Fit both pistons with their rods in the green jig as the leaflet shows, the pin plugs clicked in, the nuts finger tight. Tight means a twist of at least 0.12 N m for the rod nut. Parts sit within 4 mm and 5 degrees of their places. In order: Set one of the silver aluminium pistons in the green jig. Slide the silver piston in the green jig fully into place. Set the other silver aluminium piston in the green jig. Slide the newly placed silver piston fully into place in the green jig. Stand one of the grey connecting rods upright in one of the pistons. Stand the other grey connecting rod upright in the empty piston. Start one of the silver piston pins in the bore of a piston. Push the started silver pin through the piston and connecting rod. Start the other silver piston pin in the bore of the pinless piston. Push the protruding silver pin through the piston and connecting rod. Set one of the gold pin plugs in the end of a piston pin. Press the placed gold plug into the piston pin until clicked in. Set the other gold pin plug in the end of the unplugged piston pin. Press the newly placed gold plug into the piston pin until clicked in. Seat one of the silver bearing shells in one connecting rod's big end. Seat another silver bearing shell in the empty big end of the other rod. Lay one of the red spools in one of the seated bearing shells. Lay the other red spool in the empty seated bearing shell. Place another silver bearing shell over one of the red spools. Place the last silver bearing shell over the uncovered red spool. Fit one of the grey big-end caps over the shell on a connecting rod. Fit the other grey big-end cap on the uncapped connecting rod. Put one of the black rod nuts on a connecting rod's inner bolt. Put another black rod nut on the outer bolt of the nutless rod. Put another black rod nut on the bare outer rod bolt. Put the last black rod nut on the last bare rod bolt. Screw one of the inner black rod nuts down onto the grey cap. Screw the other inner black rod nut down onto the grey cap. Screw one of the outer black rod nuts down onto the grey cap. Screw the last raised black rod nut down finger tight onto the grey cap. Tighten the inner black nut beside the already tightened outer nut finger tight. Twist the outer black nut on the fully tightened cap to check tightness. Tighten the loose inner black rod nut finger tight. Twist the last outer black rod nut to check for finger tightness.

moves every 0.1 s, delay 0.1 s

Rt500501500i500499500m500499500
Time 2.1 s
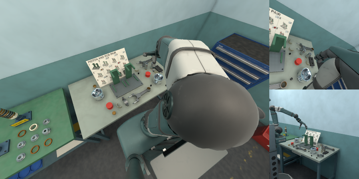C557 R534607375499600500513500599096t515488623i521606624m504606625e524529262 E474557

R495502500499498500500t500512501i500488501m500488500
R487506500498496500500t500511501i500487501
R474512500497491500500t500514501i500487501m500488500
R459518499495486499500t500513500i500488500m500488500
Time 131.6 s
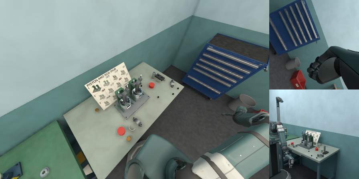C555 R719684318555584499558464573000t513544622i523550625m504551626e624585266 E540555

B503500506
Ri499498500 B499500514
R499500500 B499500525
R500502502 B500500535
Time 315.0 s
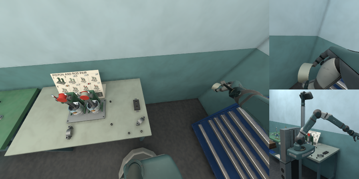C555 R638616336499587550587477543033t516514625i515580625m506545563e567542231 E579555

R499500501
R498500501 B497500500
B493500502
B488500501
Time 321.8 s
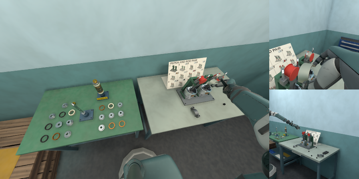C555 R642622350492578562594485531033t516514625i515580625m506545563e572550242 E579555

R509518538512508512500
R505515532508504508500
R502512527505502504500
R499509522503500502500
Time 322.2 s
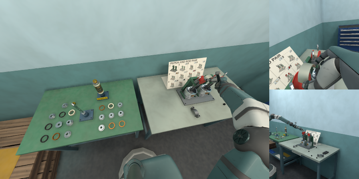C555 R645630368487565575598498519033t516514625i515580625m506545563e578567254 E579555

R498506517
R499503509
R500501503500500500500
hold
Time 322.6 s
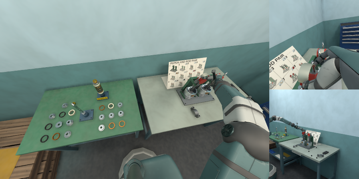C555 R645632374486564576598499519033t516515625i515580625m506545563e579571257 E579555

hold
R499504499499500501500
R499508499499501502500
R499511499499501502500
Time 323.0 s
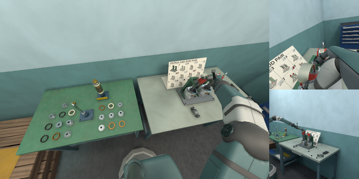C555 R645633374485564575598500519033t516515625i515580625m506545563e579572258 E579555

R499512499
R499513499
R500513500
R500511500
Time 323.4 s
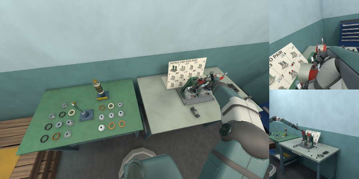C555 R644638374485564575598502519033t516515625i515580625m506545563e580574259 E579555

R500509500
R500506499
hold
hold
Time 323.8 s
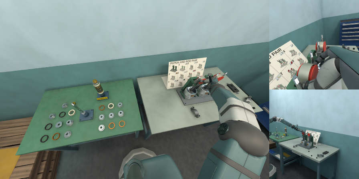C555 R644641374485564575598502519033t516515625i515580625m506545563e580575259 E579555

hold
hold
Rt500509499i500492499
Rt500503500i500497500
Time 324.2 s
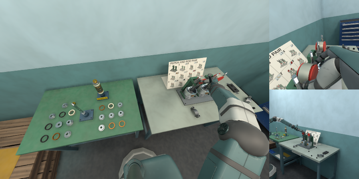C555 R644641374485564575598501519033t516515625i516580625m506545563e580575259 E579555

Rt500499500i500501500
Rt500497500i500503500
Rt500497500i500503500
hold
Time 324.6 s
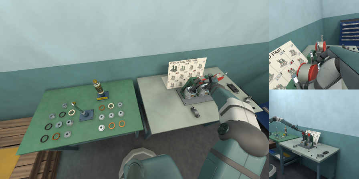C555 R644641374485564575598502519035t515513625i515581625m506545563e580575259 E579555

Rt500497500
Rt500496500i500503500
R500499501t501496500
R500494501t501496500i500504500
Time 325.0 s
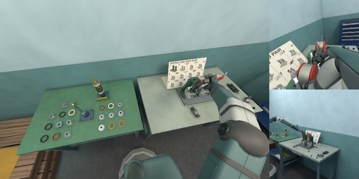C555 R644641374485565575598502519035t515513625i516582625m506545563e580575259 E579555

R500489500t501496500
R500489500500500500500t501497500
hold
R500499500t500503500i500498500m500499511
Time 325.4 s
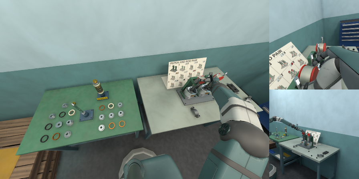C555 R644638374485565575598502519041t515509625i515585626m506545563e580574259 E579555

Rt500507500i500494500m500499509
R500500499t500509500i500492500m500500506
R502498492500501500500t500505500i500498500m500500501
R504497482500502500500t501500500i500499500m500500502
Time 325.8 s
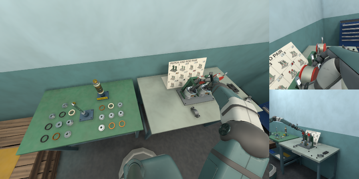C555 R644638374485565575598502519033t515513625i515578626m506544572e580572258 E579555

R505498470499503500500t501498500i500503500m500500503
R505503462498503500500t500498500
R503521461494501498500m500500501
R501541462491498497500
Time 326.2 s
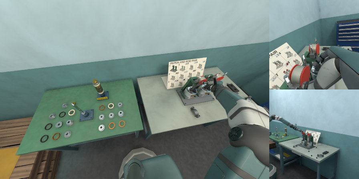C555 R646639361487566574599502515035t515512625i515581626m506544574e579564252 E579555

R498554462489497497500
R498558460489497497500
R498558459489497497500
R498559460489496497500
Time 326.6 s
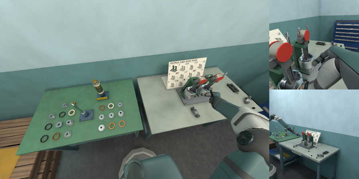C555 R646661345488576563598499519035t515512625i515581626m506543574e583566251 E579555

R499554463489496498500
R499547468490497499500
R499534476493498499500
R499523484496499499500
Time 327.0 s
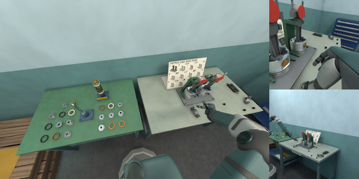C555 R645682330488585551597500524035t515512625i515581626m506543574e587572251 E579555

R500510492498499499500
hold
R501500499
hold
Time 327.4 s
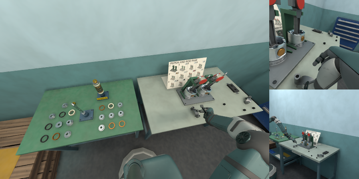C555 R645686327488586549597499525035t515512625i515581626m506543574e588573251 E579555

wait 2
R500507500
R500516500
R500524500
R500527500
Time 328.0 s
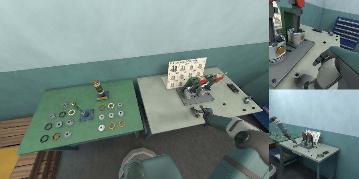C555 R645690327488586549597499525035t515512625i515581626m506543574e590577253 E579555

R500524500
R500519500
R500511500
hold
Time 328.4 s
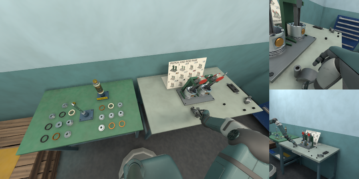C555 R645700327488586549597500525035t515512625i515581626m506543574e591583255 E579555

hold
R500499499t500505500i500495500
hold
Rt500505500i500495500
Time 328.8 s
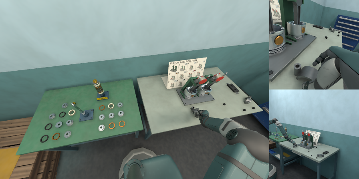C555 R645700327488586549597500525030t515515625i515578626m506543574e591583255 E579555

Rt500504500i500495500
Rt500504500i500495500
Rt500504500i500495500
Rt500504500i500495500
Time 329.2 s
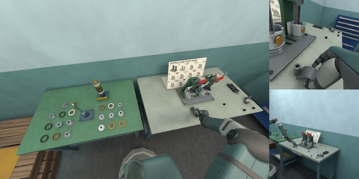C555 R645700327488586549597500525023t515520625i516572626m506543574e591583255 E579555

Rt500505500i500494500
Rt500505500i500494500
Rt500501500i500499500
Rt500507498i500492498m500500499
Rt501515496i502485495m500500497
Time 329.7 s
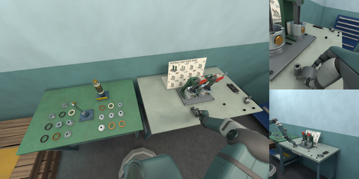C555 R645700327488586549597500525016t515524624i515567625m506543572e591583255 E579555

Rt501520494i502480493
Ri503481494m500500497
Rt502520495i503481494m500500497
Rt502520495m500500497
Rm500500497
R500498500
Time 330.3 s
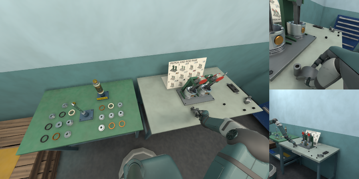C555 R645700327488586549597500525016t515524624i516567625m506544568e591583255 E579555

R500491500m500500497
R499481500
R494468502500499500500m500500497
R485460505500498500500
